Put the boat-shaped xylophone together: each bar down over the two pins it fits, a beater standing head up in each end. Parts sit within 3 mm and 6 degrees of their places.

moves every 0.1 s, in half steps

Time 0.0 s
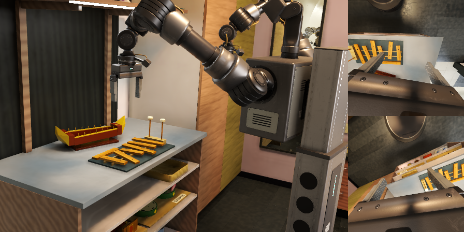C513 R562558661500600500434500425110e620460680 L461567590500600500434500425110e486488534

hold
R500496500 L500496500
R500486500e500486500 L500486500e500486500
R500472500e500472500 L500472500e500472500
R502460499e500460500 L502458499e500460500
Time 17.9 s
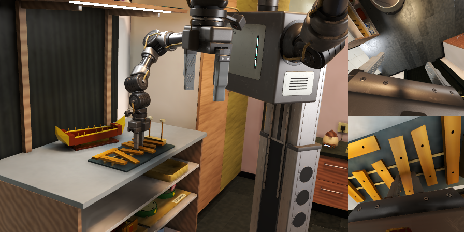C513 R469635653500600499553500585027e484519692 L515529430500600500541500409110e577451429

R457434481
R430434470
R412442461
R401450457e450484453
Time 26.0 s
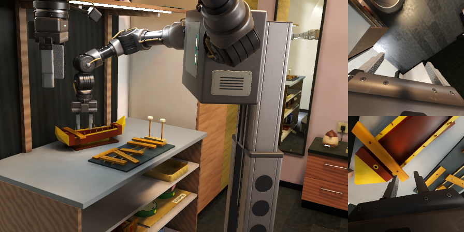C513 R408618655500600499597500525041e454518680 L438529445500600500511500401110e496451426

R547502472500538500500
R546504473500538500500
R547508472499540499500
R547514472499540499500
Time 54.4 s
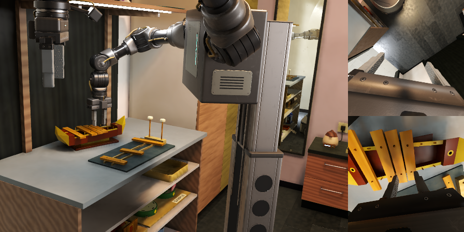C513 R421618674500600500571501571041e468516694 L438529445500600500511500401110e496450426

R545506391500484500500
R545514391500484500500
R545518394499484499500
R547520392499484499500
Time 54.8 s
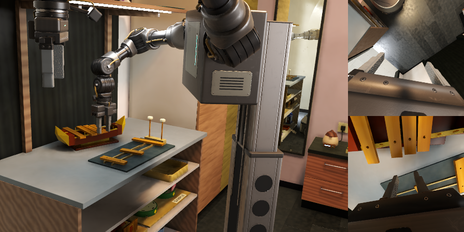C513 R430621653500600500562500578041e465517691 L438529445500600500511500401110e496451426

R545520391499484499500
R545520391500484500500
R544520392500484500500e451526442
R545520394500484500500e448526433
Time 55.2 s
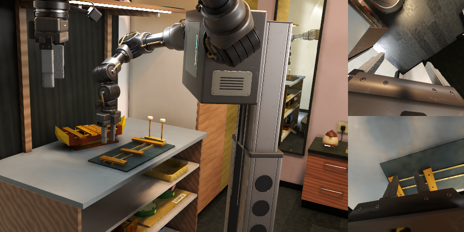C513 R439625632500600500553500585041e457523683 L438529445500600500511500401110e496451426

R544520395500484500500
R539518408500486500500
R530520427500488500500
R518522455
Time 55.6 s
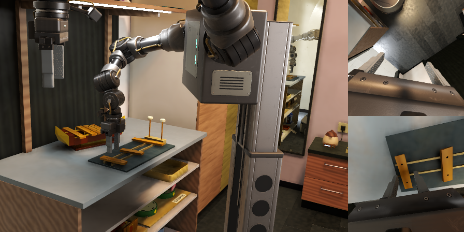C513 R446629614500600500545500589041e448529669 L438529445500600500511500401110e496451426

R510520479
hold
hold
hold
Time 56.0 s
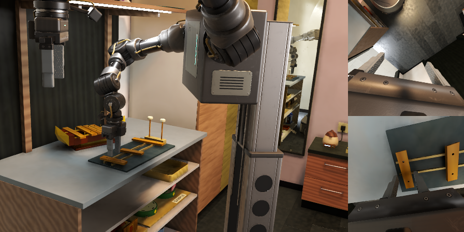C513 R446631613500600500545500589041e447531666 L438529445500600500511500401110e496451426

R500500500
hold
hold
R501514501499498499500
R501526501
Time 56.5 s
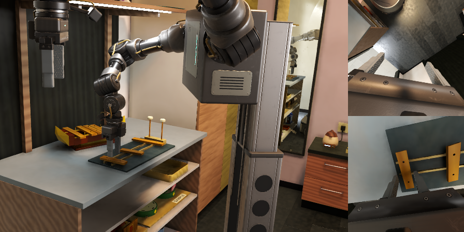C513 R447632613500600500545500590041e447532666 L438529445500600500511500401110e496451426

R500532503
R499526501
R500518500
R501510499
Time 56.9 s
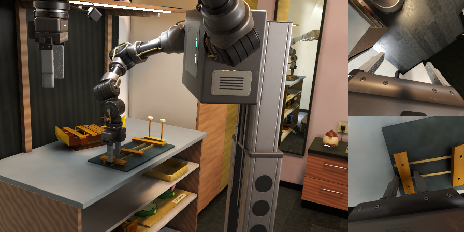C513 R446637613500600500544500590041e448535666 L438529445500600500511500401110e496451426

hold
hold
hold
R500500500500500500460
hold
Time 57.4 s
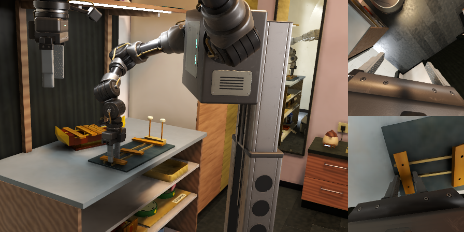C513 R447637613500600500544500590029e448536666 L438529445500600500511500401110e496451426

hold
hold
R500488500
R500470500
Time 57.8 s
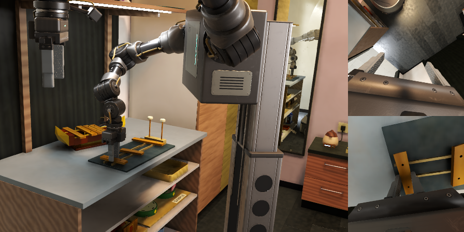C513 R447636613500600499544500590027e448535666 L438529445500600500511500401110e496451426

R494452517500502500500
R486444543500506500500e510450543
R480448572501510499500e524446560
R475460593501514499500e540454572
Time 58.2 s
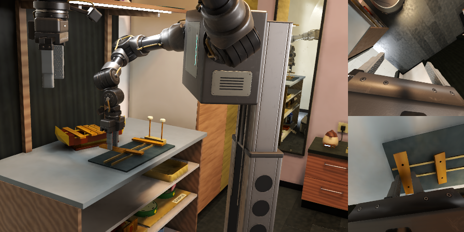C513 R444626623500600500549500587027e450527673 L438529445500600500511500401110e496451426

R472468601500516500500e552460575
R470472605500516500500
R469472604500514500500
R469474604501514501500
